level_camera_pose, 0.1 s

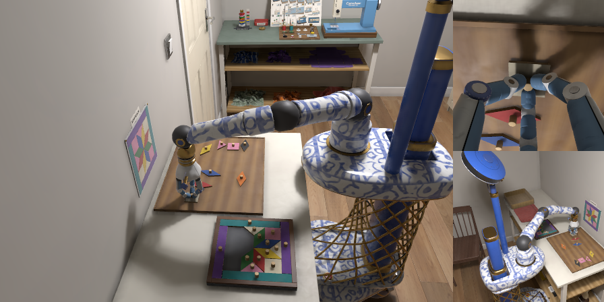R -168 887 966, 0 100 1, -83 0 55, 7, tips 0 -12 146, 10 6 147, -10 6 146. Base. Camera 1717, -3 59 81, 100 5 0
R458722491500600501417500555007t500500500i500500500m500500500 B500500500

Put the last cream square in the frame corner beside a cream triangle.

R458722491500600501417500555000t500508496i490493493m511494494
